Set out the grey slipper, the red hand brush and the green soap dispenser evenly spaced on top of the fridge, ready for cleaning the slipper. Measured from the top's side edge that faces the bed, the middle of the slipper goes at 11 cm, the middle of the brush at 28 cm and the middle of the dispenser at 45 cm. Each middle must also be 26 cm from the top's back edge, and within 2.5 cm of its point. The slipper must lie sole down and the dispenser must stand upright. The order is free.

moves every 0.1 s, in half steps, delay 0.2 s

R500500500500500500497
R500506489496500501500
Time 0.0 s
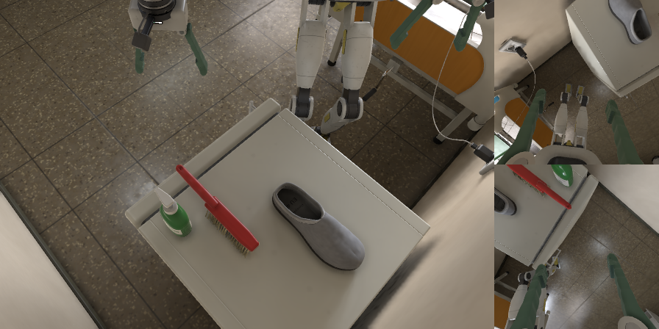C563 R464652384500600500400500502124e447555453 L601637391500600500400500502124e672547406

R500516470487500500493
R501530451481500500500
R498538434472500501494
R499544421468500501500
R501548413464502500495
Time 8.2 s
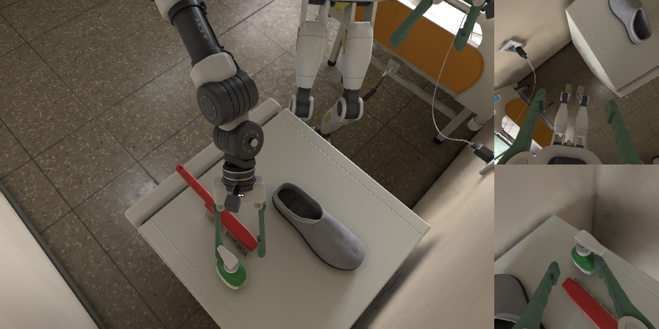C563 R505689293505574433400500492074e464601404 L601637392500600500400500501124e672547405

R578492579500464500500
R577500581501464498492
R574508578501464498500
R570516572503466499500e487514512
R561522562502472501500e490516505
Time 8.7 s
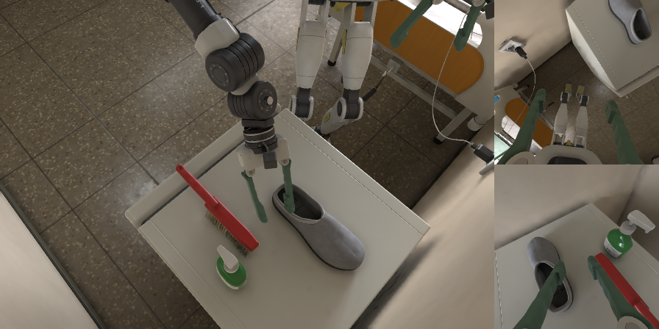C563 R525686315526574438408499461045e455597411 L601637392500600500400500501124e672547405

R551524552500476500500e500512500
R542524543501480498500e498508499
R532518535501484498500e497512501
R517510519
hold
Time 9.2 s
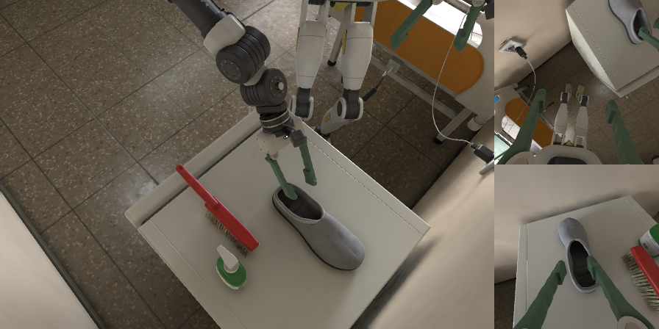C563 R540691330540574446420500440045e454600412 L601637391500600500400500501124e672547405

R500502500502498501500
R500500500
R500500500500500500500
hold
R501502498
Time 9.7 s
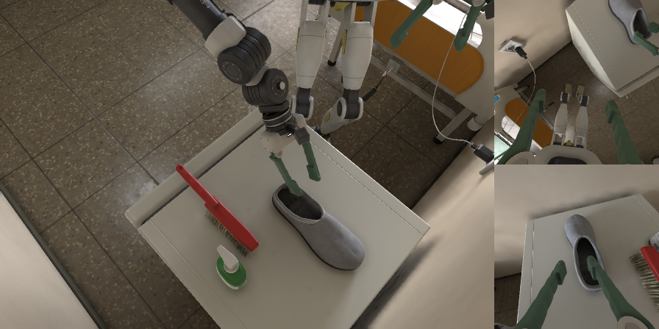C563 R542692333542574448423500437045e454601412 L601637391500600500400500501124e672547405

R508514490
R518530479
R525542471
R527546467
R524542468
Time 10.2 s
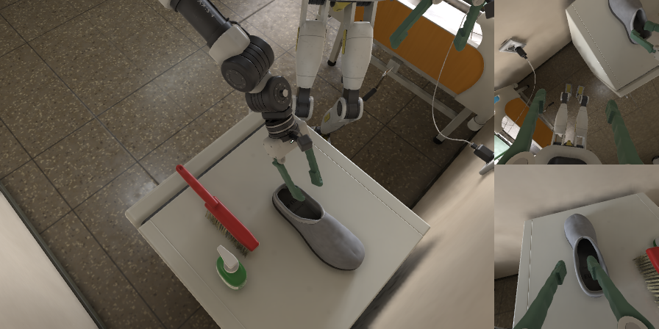C563 R545697330542574448423500437045e456602410 L601637392500600500400500501124e672547405

R520536473500500500477
R518528481
R513520488
R505510491
hold
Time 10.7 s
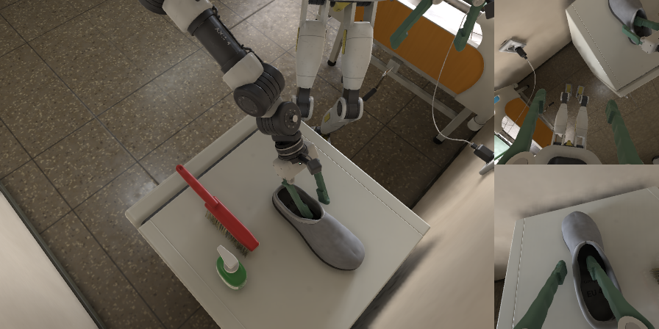C563 R551707323542575449423500437037e465609402 L601637391500600500400500501124e672547405

hold
R499500502500500500478
hold
R500500500
hold
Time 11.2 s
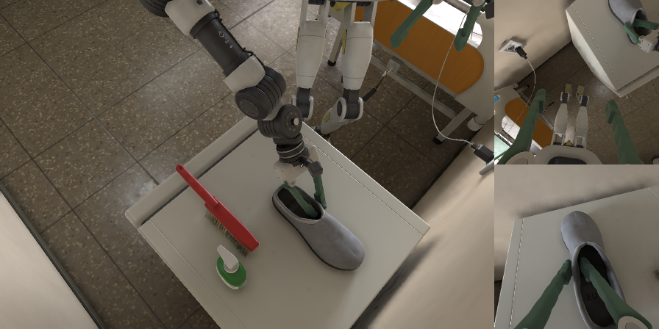C563 R551707322542575449423500437013e466610401 L601637392500600500400500501124e672547405

hold
hold
hold
hold
hold
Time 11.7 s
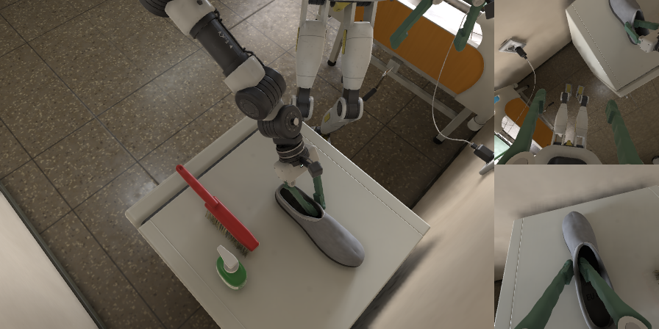C563 R551708322542575449423500437009e466610401 L601637391500600500400500501124e672547405

R499480502
R504462508
R512456532
R519464560
R524482581
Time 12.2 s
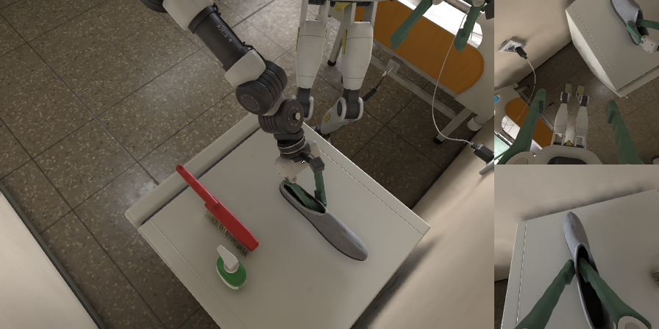C563 R552703324542575449423500437006e465607402 L601637391500600500400500501124e672547405

R528500589e483506513
R527508584
R523508572
R520506556
R516504544500500500500
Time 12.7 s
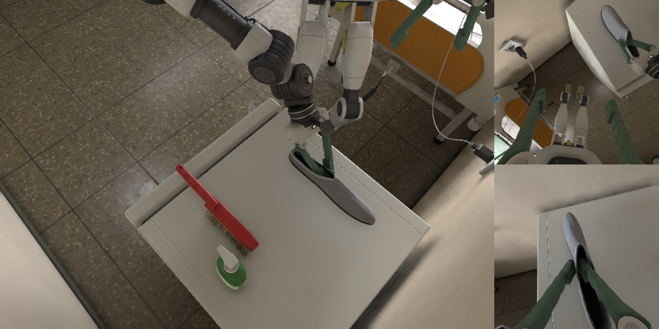C563 R558700345542574448422500437005e461605405 L601637391500600500400500501124e672547405

R508502524
hold
hold
hold
R500512500
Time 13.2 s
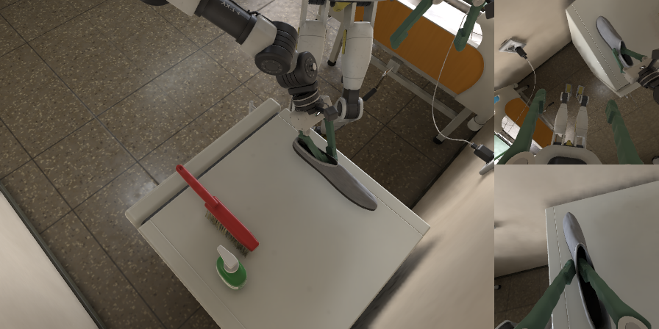C563 R561701353542575448422500437005e461606405 L601637391500600500400500501124e672547405

R500524500
R500526500
R500522500
R500514500498500499500
R500510500500500500530
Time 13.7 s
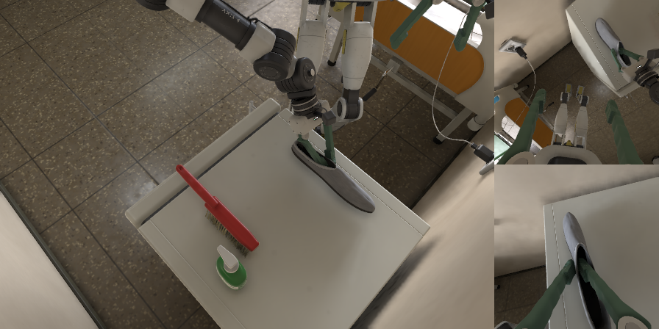C563 R561705352542575448422500437005e462608405 L601637391500600500400500501124e672547405

R500506500500500500500
hold
hold
hold
hold
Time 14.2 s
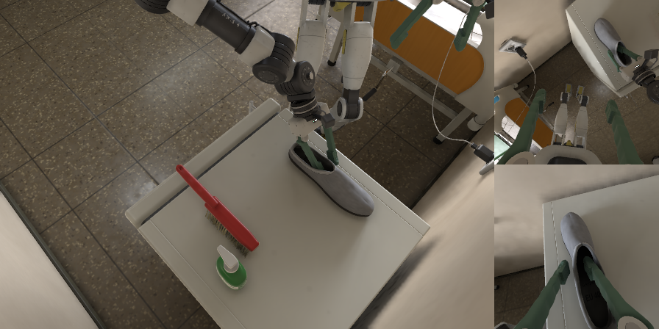C563 R561707352542574448422500437036e462610404 L601637391500600500400500501124e672547405

hold
hold
R492480510
R483458517
R471436521
R456430520502500501505e452454544
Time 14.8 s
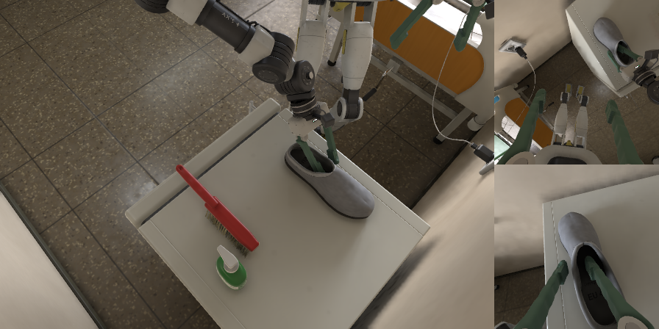C563 R560706353542574448422500437036e461609405 L601637391500600500400500501124e672547405

R433438503502498501500e442464560
R413456482503496503511e440474568 Le500500500
R401474467505496504500
R402478452503496503505
R401496456505496504500
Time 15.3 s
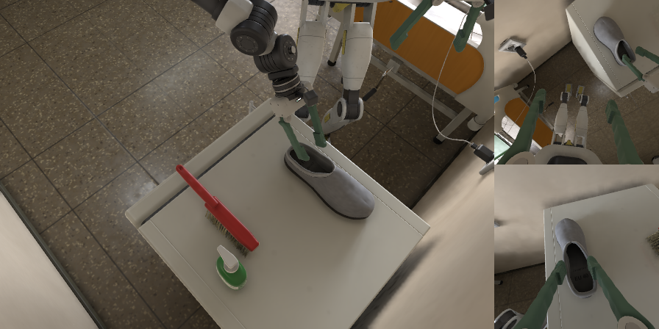C563 R546691355542576450423500436047e448600418 L601637392500600500400500501124e672548405

R401486451503498503505
R400488453503498503500
R400488453503496503505e485500524
R400488453504496506500e493498512
R402488454504498506505
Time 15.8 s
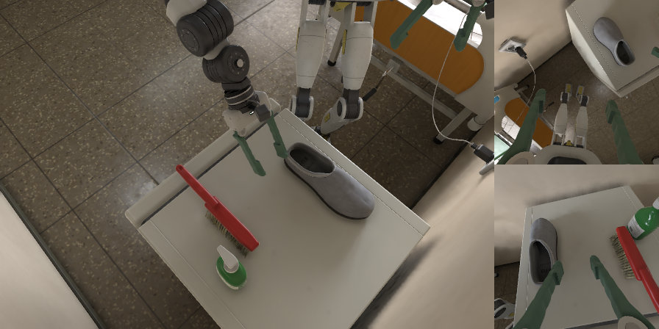C563 R519687343542578454426500433057e440597431 L601637391500600500400500501124e672547405

R406492454503498503500
R413496454503498503503
R430510453503498503500
R455524454501498503500
R484536462501500503500
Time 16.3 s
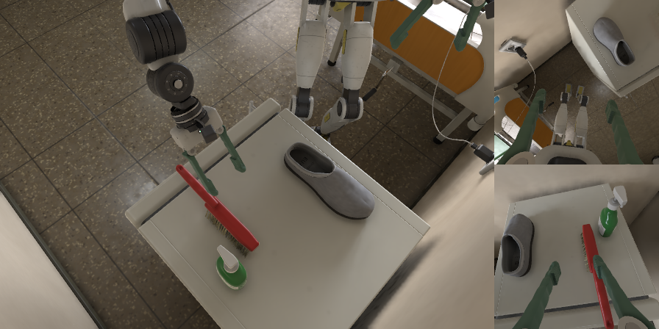C563 R493684331541581458428501431070e439596432 L601637392500600500400500501124e672547405

R503538474
R509522486
hold
R499500502
R499500502
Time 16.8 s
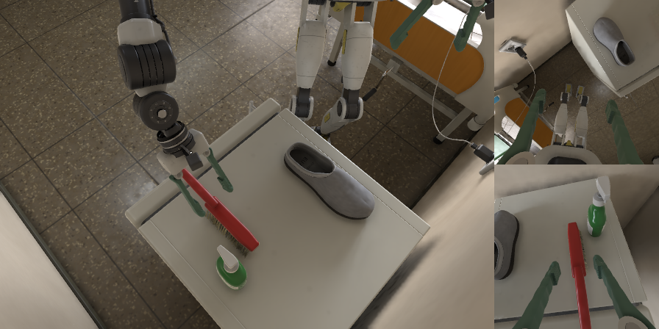C563 R488692322540582460428501430070e444598424 L601637391500600500400500502124e672547405

R503504499
R507514492
R513526488
R517536483
R518542479
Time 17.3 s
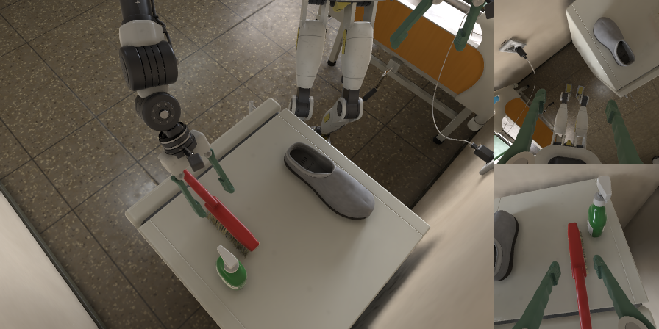C563 R489693322540582459428500430070e445599423 L601637392500600500400500501124e672547405

R518538479
R517532483499500502478
R513526488
R509518493
R503510497
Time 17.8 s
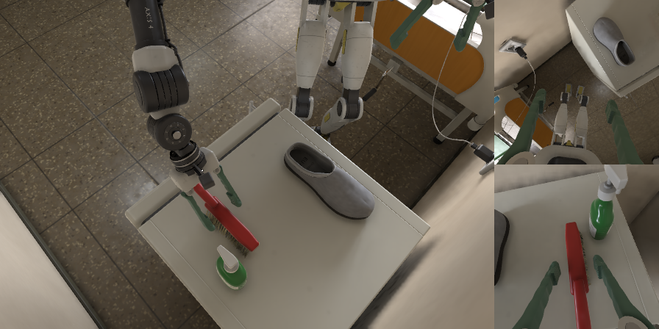C563 R493703317540582459428500430070e450604416 L601637391500600500400500501124e672547405

R501502498
hold
R500500500500500500460
R500500500500500500460
R500500500500500500460
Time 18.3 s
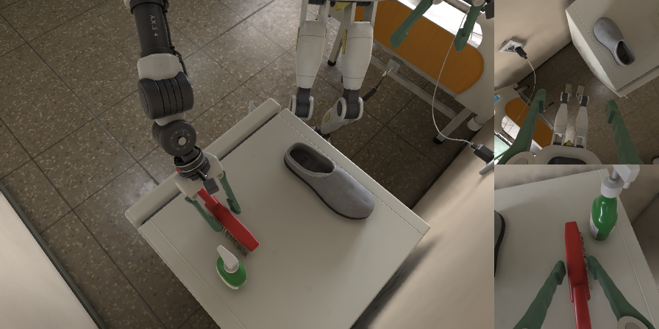C563 R495705315540582459428500430048e451605414 L601637391500600500400500501124e672547405

hold
hold
hold
R503482499
R509464499
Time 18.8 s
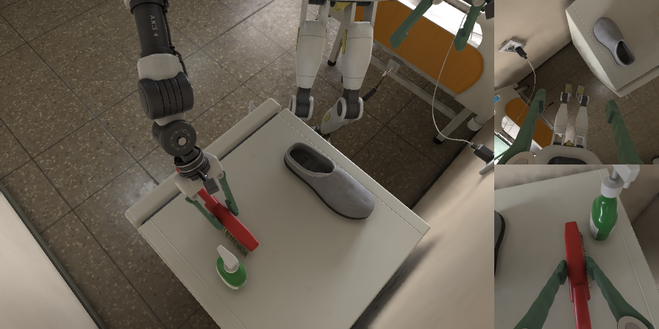C563 R495705315540582459428500430035e451605414 L601637391500600500400500501124e672547405

R532454493
R562460488e517484487
R588476481e530498468
R601496479e542502460
R606506478
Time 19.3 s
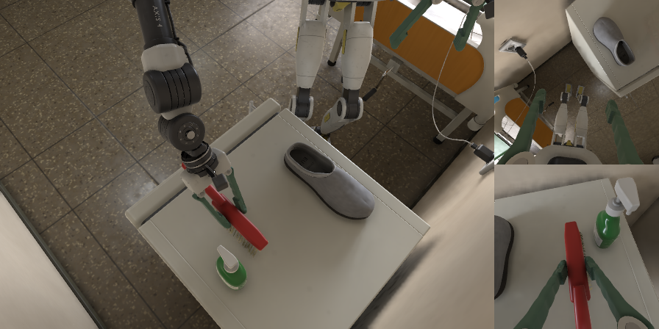C563 R501697314540582459428500430035e453601413 L601637392500600500400500501124e672547405

R599506480
R585504482
R573504486
R557502489
R543500492
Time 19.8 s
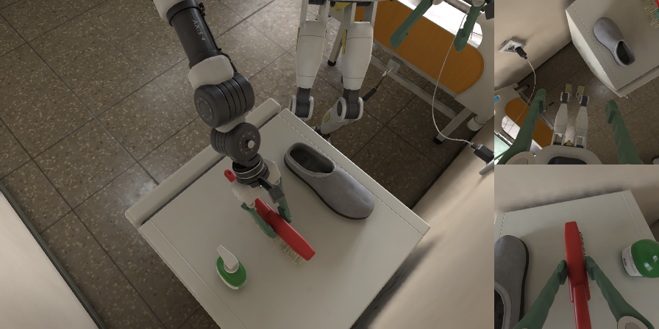C563 R527698308539582459428500430035e466602402 L601637391500600500400500501124e672547405

R523500495
hold
R498498499
hold
hold
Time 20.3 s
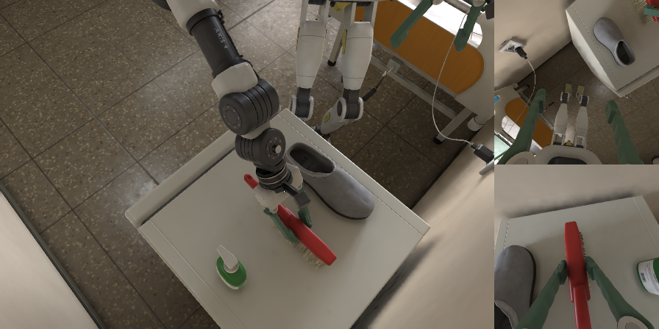C563 R537699307540582459428500430035e472603398 L601637391500600500400500501124e672547405

hold
R500512500
R499524502
R499526502
R500520500
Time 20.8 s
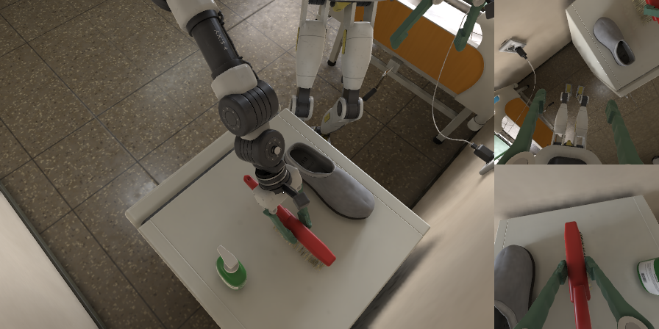C563 R537700306540582459428500430035e472603398 L601637391500600500400500501124e672547405

R500514500
R502510501500500500527
R500504500
hold
R499502502
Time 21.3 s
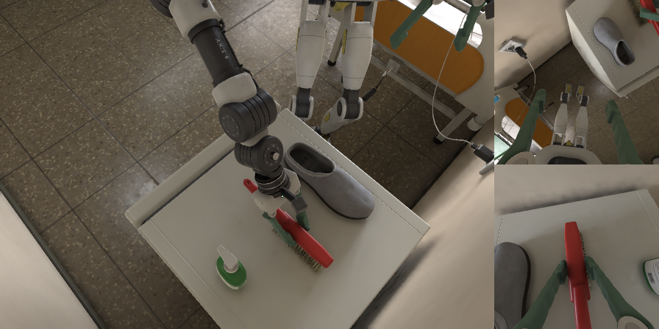C563 R537705306540582459428500430039e473606397 L601637391500600500400500501124e672547405

R499502502
hold
hold
hold
R493480508
R483456517
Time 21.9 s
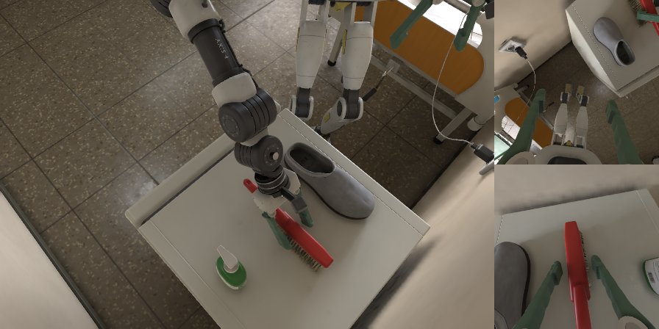C563 R537705307540582459428500430062e473607397 L601637391500600500400500501124e672547405

R474432525
R472420530
R472410530e455454537
R473410527
R477418522
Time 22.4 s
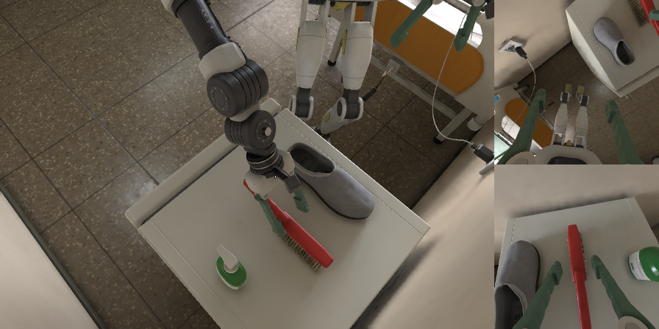C563 R532690312540582459428500430062e465598403 L601637392500600500400500501124e672547405

R483430517
R486446514
R490458511
R494476504
hold
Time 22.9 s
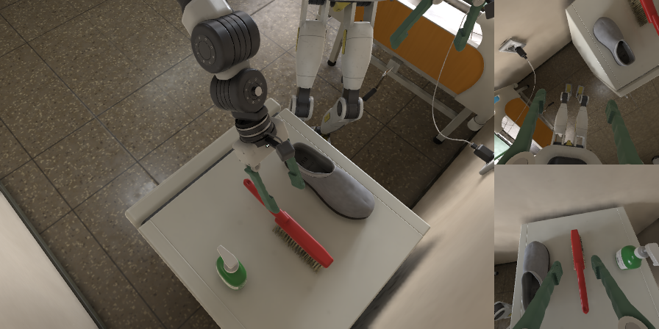C563 R527671318540582459428500430062e458588411 L601637392500600500400500501124e672547405

hold
hold
hold
hold
hold
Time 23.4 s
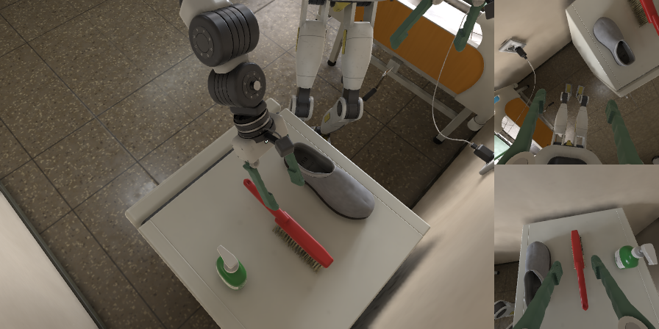C563 R526669318540582459428500430062e457586412 L601637391500600500400500501124e672547405

hold
hold
hold
hold
hold
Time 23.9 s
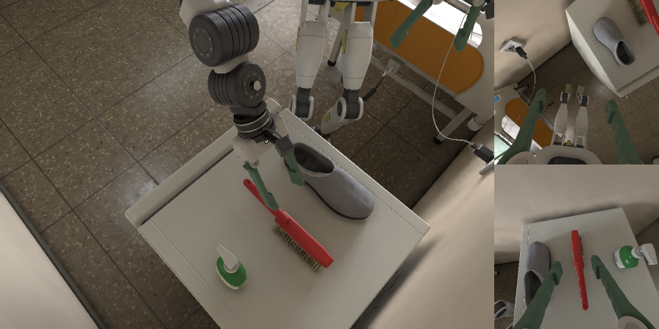C563 R526669318540582459428500430062e457586412 L601637391500600500400500501124e672547405

done
